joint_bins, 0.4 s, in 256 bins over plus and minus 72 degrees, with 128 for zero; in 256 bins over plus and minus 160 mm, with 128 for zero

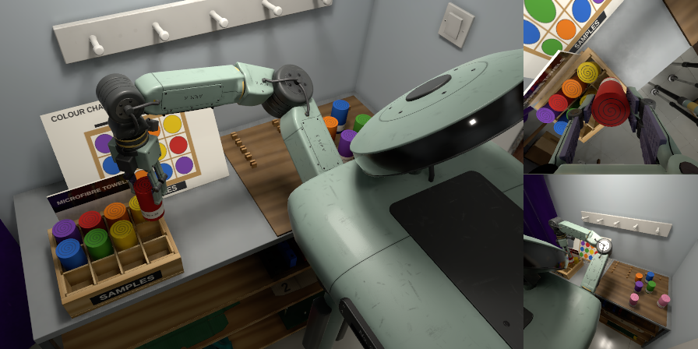R joints 7 119 -72 95 -58 104 140, 528 338 1003, 0 -2 -100, -69 -72 1, 50. Torso joints 546. Base. Camera -128 406 1709, 60 -32 -73, -45 -89 2

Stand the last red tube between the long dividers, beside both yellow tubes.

123 128 125 124 127 127 128 88 128 128 128 128
